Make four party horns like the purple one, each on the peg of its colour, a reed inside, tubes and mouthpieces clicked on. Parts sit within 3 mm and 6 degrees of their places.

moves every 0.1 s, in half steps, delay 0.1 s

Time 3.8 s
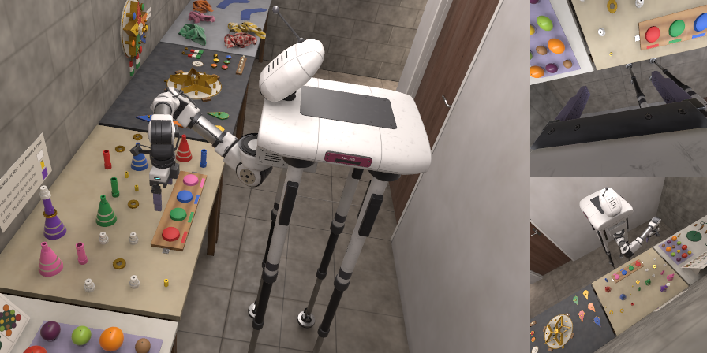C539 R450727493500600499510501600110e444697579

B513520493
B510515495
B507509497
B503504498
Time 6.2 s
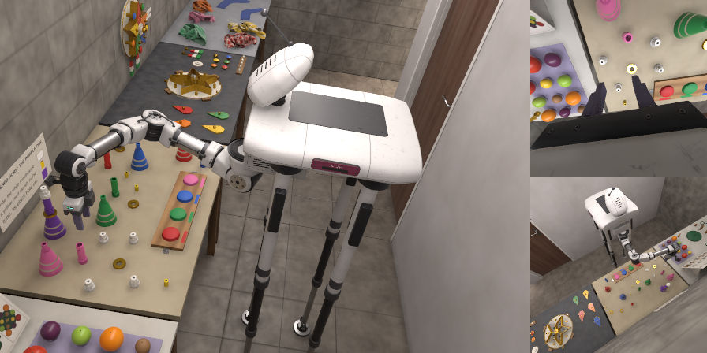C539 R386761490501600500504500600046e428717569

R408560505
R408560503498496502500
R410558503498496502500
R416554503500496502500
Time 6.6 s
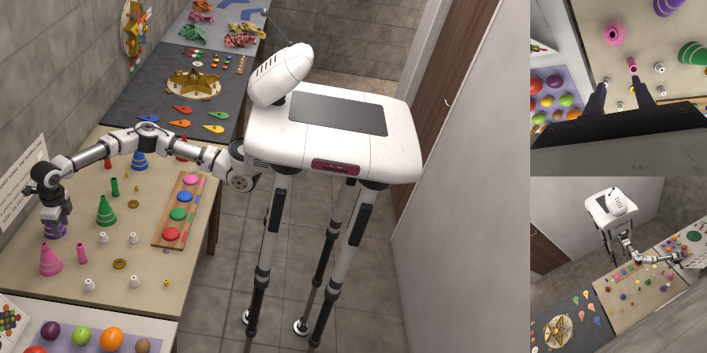C539 R367774491501600500500500600046e425725560

R432546503500496502500
R450540501
R474532500
R490524498
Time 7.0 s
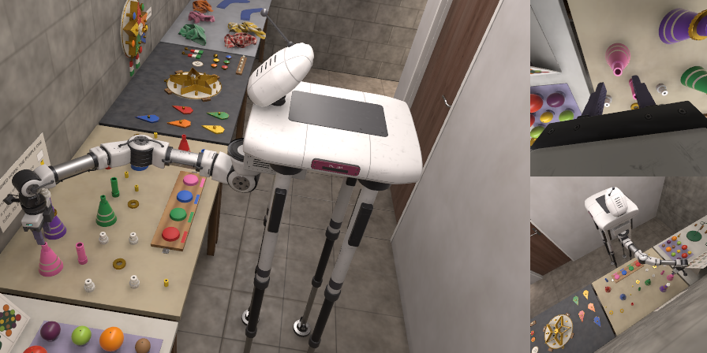C539 R353784492501600500498500600046e423731549

R498512500
R500504500
hold
hold
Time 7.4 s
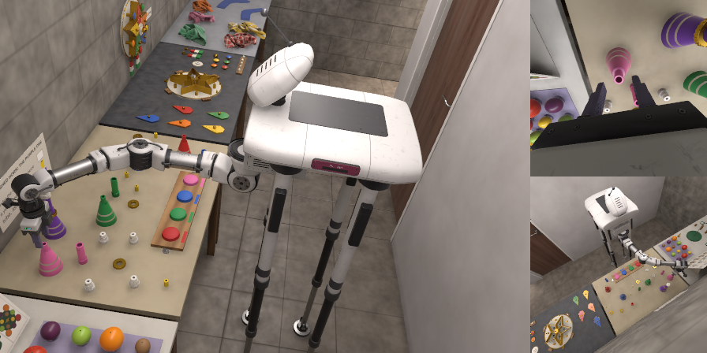C539 R352788492500600500498500600046e422732549

R502520500
R502538500500498502500
R502544500
R500538500500500500461
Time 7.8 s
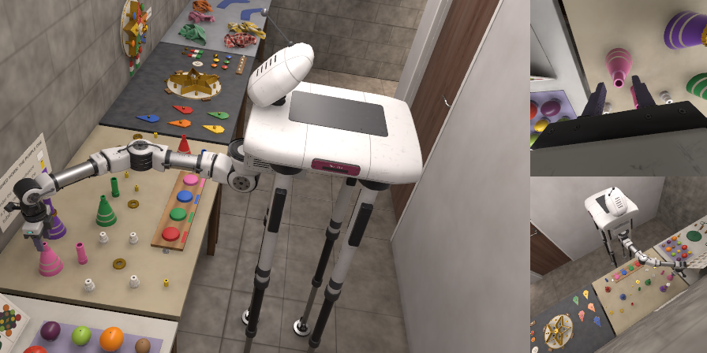C539 R352793492499600500497500600046e422734549

R500528502
R500518500
hold
hold
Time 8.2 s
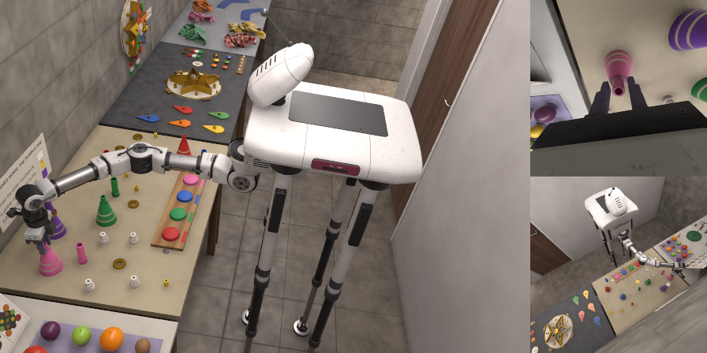C539 R352798492500600500497500600024e422737550

R500500500500500500481
hold
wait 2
R502474502
R504448508
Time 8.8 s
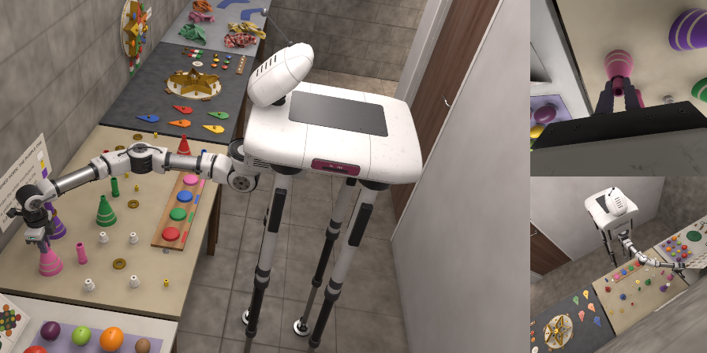C539 R352798492500600500497500600017e422737550

R512428526498502500500
R523422546
R529418564500502500500
R533422574502504500500
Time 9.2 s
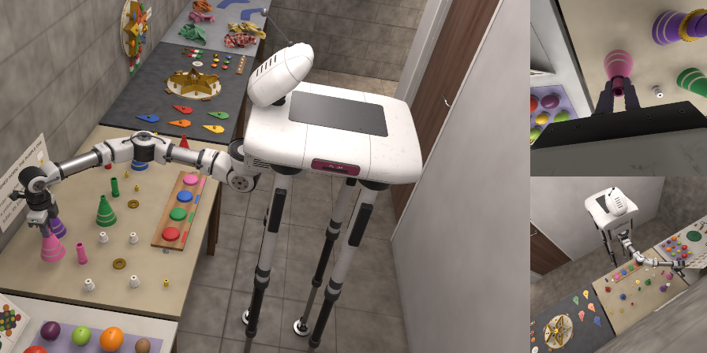C539 R354785498499600499498501600017e424730557

R537434582500504498500
R541448589500504498500
R543460597500504498500
R547470601500506498500
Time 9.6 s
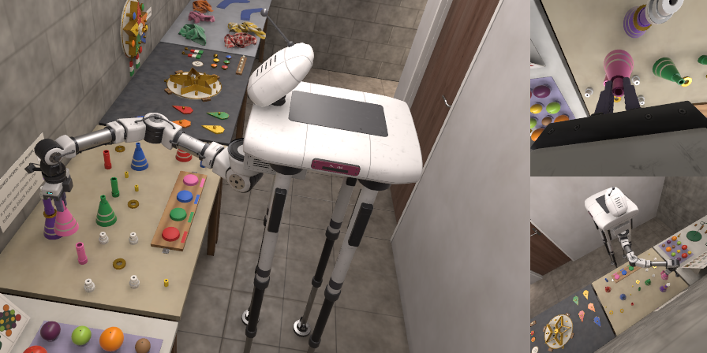C539 R363769517499600500501500600017e430723575

R547474601
R547480601500504498500
R547484603500506498500
R547490603
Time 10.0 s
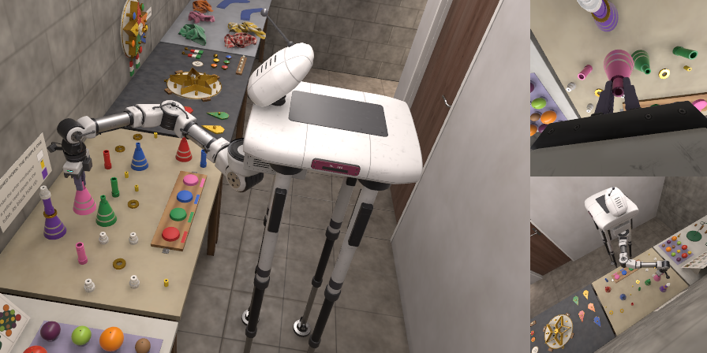C539 R372764536499600499504501600017e441720594

R549494603500504500500
R551500601500506500500
R555504597500506498500
R561508593500504498500
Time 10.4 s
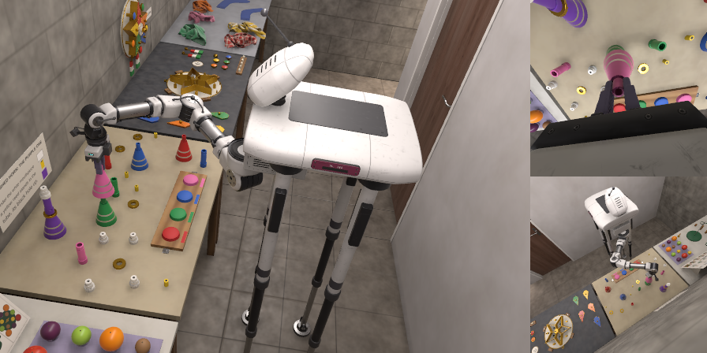C539 R384763561499600499509501600017e456720611

R569514587500504500500
R573522581500506500500
R575528577
R577530575500504498500
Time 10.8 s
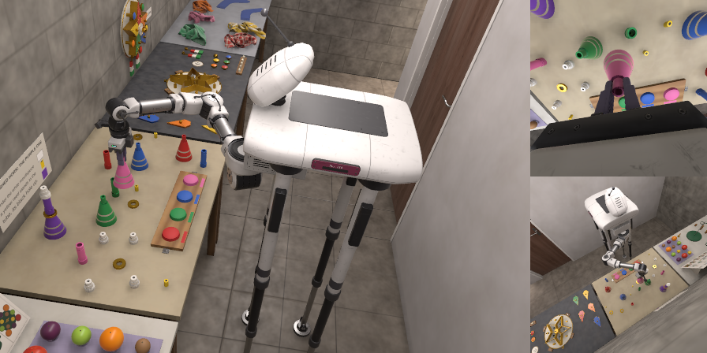C539 R399767579498600499512501599017e474723623

R577530575500504498500
R577532575500504498500
R577532575500506498500e596532521
R577532573
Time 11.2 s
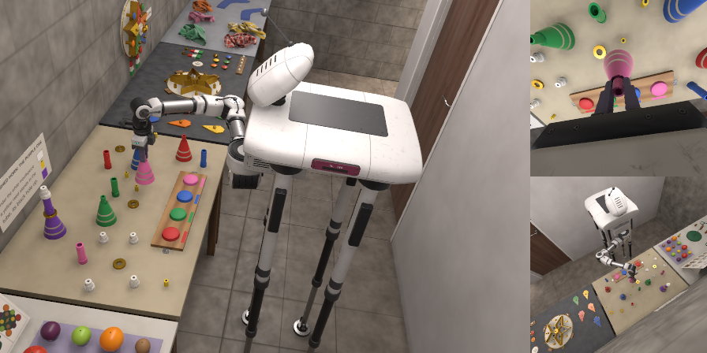C539 R415774595499600500515501599017e495728631

R577532573500504500500
R575532575502506500500
R573532573
R571530569500504498500
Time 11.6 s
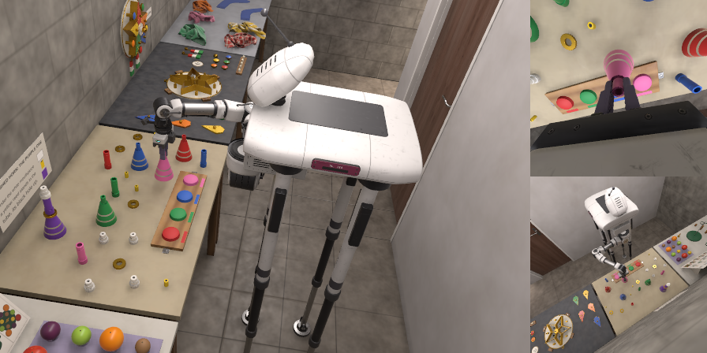C539 R432781611499600500519500598017e517734633

R561526557500504500500
R549522543
R536518520
R524514504
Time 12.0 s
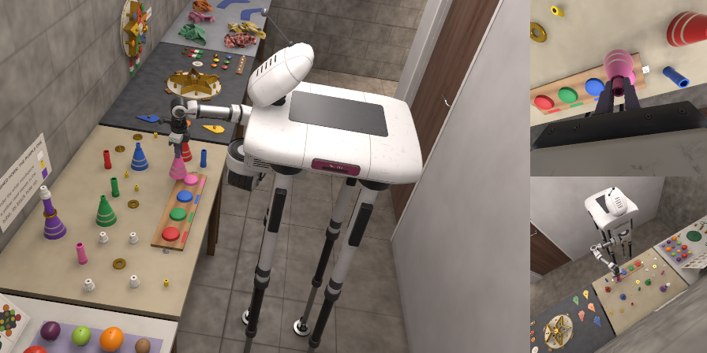C539 R444786622499600500521500598017e533738631

R512508498
hold
hold
hold
hold
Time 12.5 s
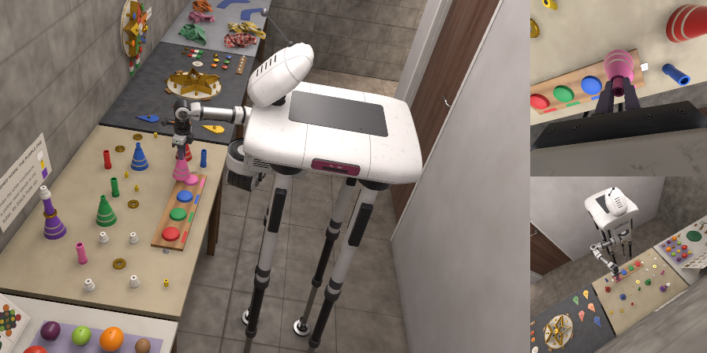C539 R447788622499600500521500598017e537739630

R516504498500502498500
R532506496
R540506495
R538508495
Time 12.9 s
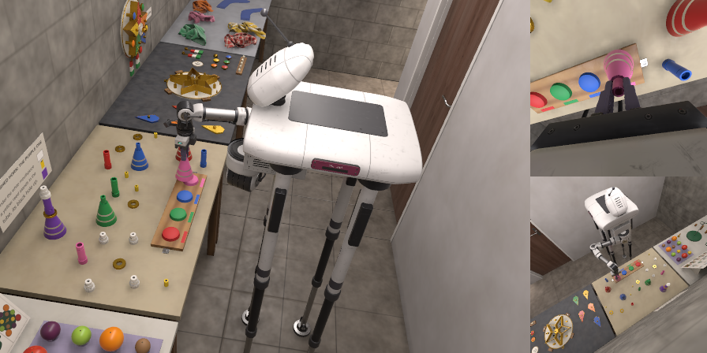C539 R451788622500600500522500598017e540740629

R530510496
R522512496
R512518498
R504522500
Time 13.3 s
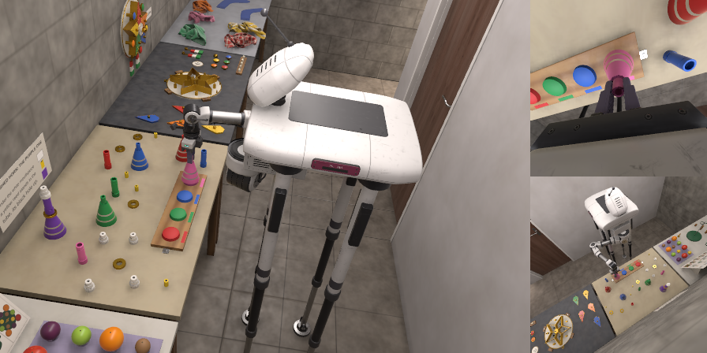C539 R457791621500600500522500598017e547741626

R500520500
R500514500
R500508500
hold
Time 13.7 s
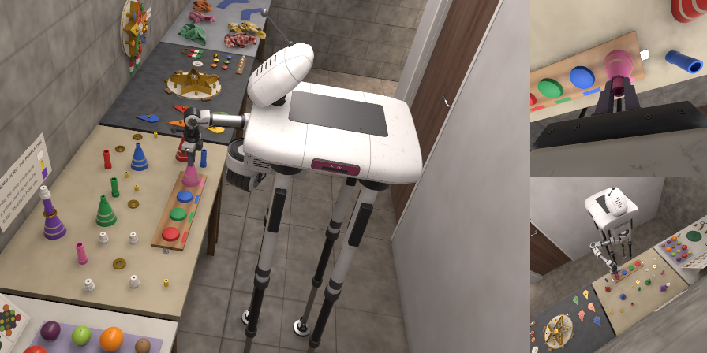C539 R457794621500600500522500598017e547743626

hold
R500504500500500500528
hold
hold
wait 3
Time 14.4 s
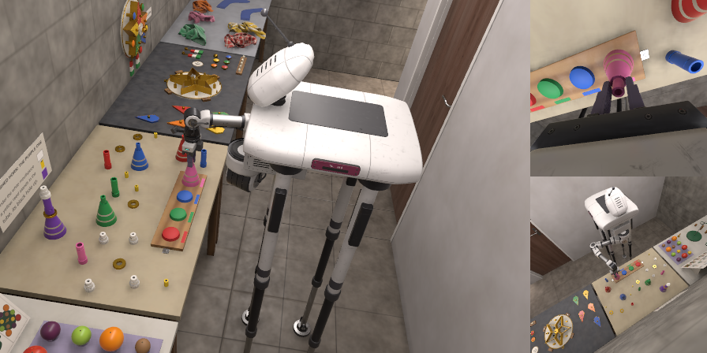C539 R457795621500600500522500598033e547743626

hold
hold
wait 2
R500474500
R498450502
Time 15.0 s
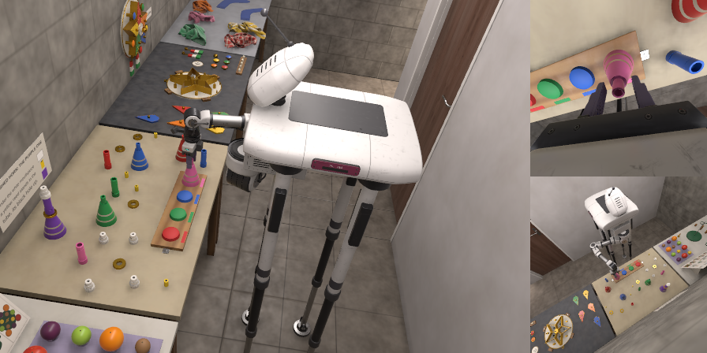C539 R457795621500600500522500598045e547743626

R488450506
R472464512500504500500
R442478523500508500500e440492521
R414490531500510500500
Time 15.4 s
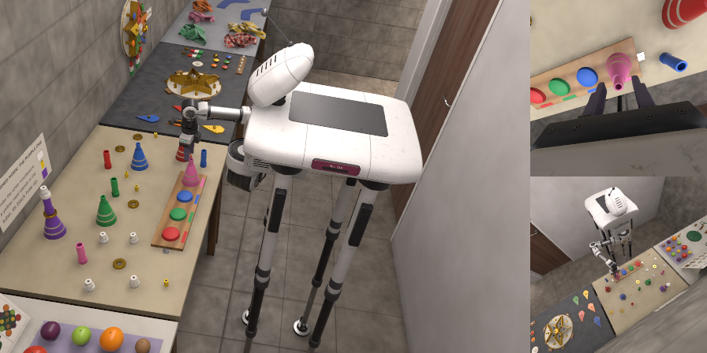C539 R453785623500600501524500597045e544738627

R400496537500510500500
R395498541500512500500
R393498541502512500500
R393498541502512500500
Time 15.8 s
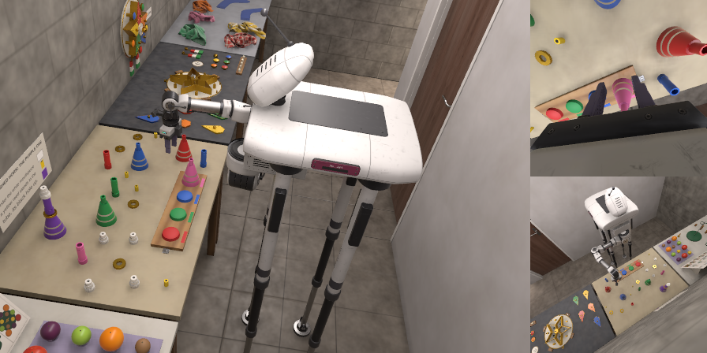C539 R431784631500600500531500595045e524736632

R393498541502512500500
R395500541502512502500
R401500539502512502500
R410500537502510502500
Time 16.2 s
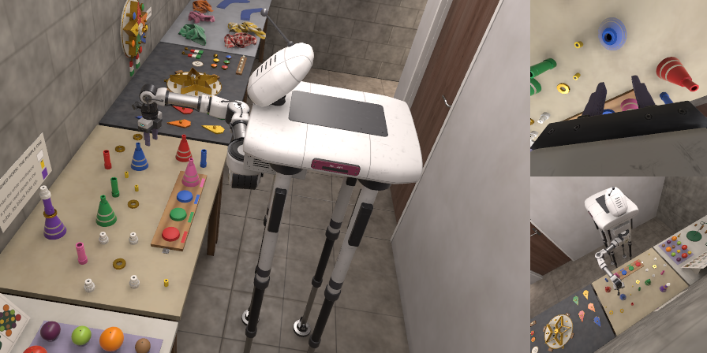C539 R412783638500600500539500592045e501734632

R430502529502508502500
R452508519
R476516512
R492520504500502500500
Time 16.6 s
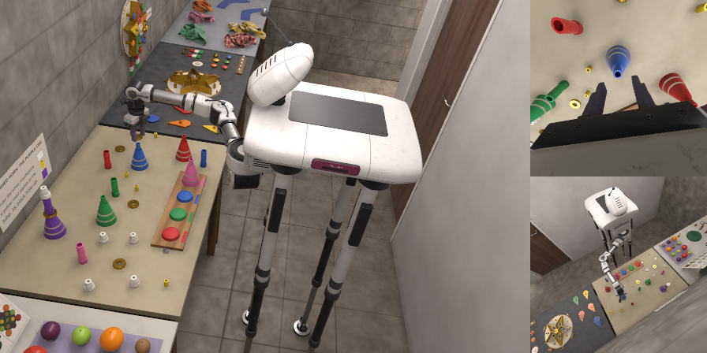C539 R396784644500600500544500590045e486734629

R500516502
R500506500
hold
hold
hold
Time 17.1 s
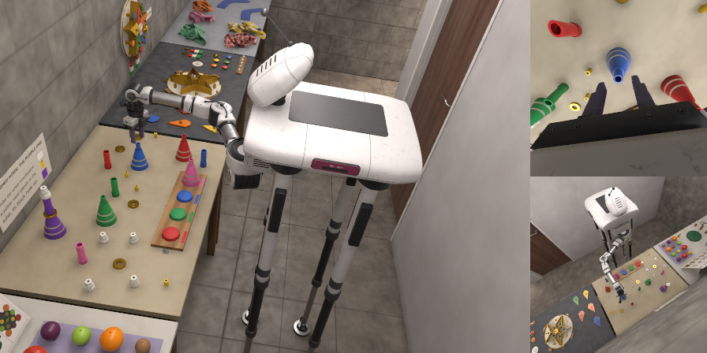C539 R395787644500600500545500589045e484735629

R500520500
R500542500
R502548500
R500540500502500500462
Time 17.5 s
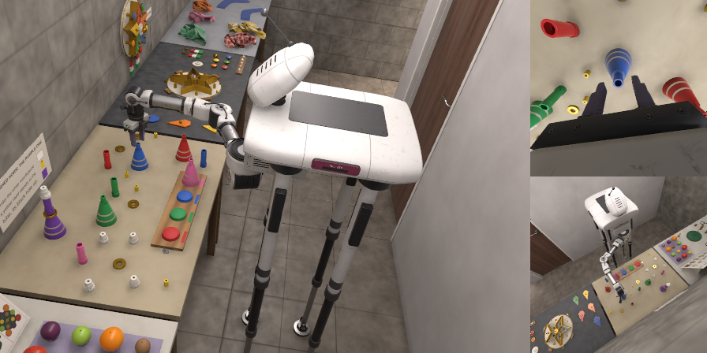C539 R395792644500600500545500589045e485737629

R500528500
R500518498
R500510500
hold
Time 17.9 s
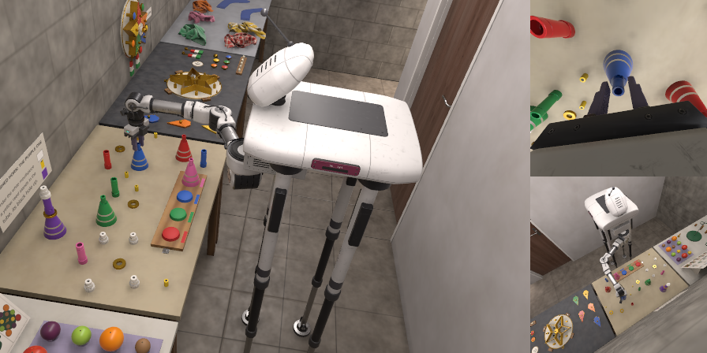C539 R395797644500600501545499589033e485740629

R500500500
R500500500500500500491
R500500500500500500491
R500500500500500500491
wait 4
R500482500
R504464496
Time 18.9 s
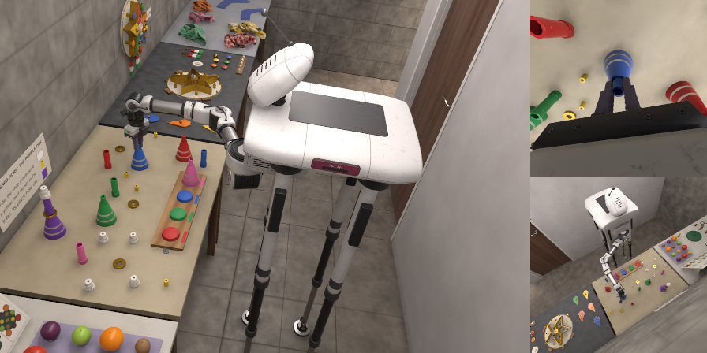C539 R395798644500600501545499589017e485740629

R516464482500498500500
R534476466498496500500
R553486449498494500500
R565488435500492500500e566506515
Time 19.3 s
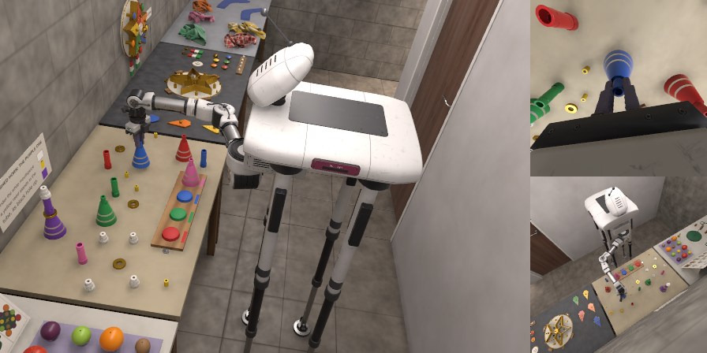C539 R399792640500600501543499590017e489737630

R571488427500492500500
R571490425498492498500
R571490425498492498500
R571490425498492498500
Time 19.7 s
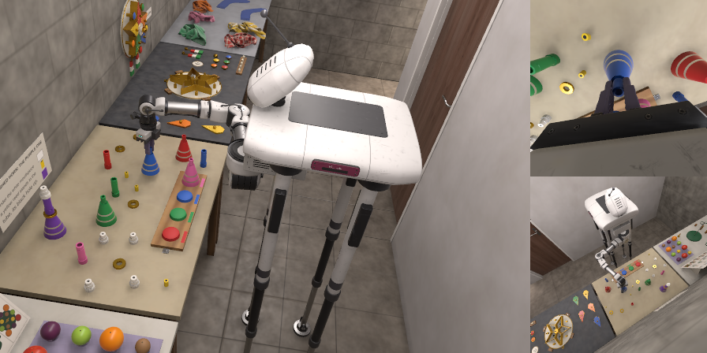C539 R413789626499600501538499592017e504738633

R573490425498492500500
R573490425498492500500
R569490427498492498500
R565492433498492498500
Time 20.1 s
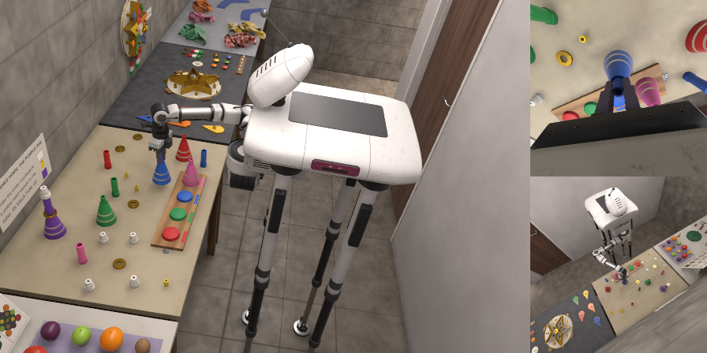C539 R428787610499600501533499595017e516737633

R555496447e534508498
R545500461500496500500
R532506476
R520510488
